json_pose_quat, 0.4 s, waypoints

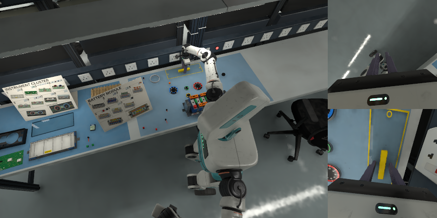R 157 -802 770, 1 -1 -100, 21 -98 1, 48. L 334 342 1064, 0 0 -100, 88 -48 0, 22. Base. Camera 329 295 2004, 2 -48 -87, -100 2 -3
{"right": {"position": [0.157, -0.802, 0.770], "rotation": [0.005, 0.994, 0.106, 0.003], "gripper": 0.048}, "left": {"position": [0.334, 0.342, 1.064], "rotation": [0.001, 0.859, 0.512, -0.001], "gripper": 0.022}, "base": [0.000, 0.000, 0.000]}

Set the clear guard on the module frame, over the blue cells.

{"right": {"position": [0.156, -0.802, 0.770], "gripper": 0.010}, "left": {"position": [0.334, 0.341, 1.064]}}
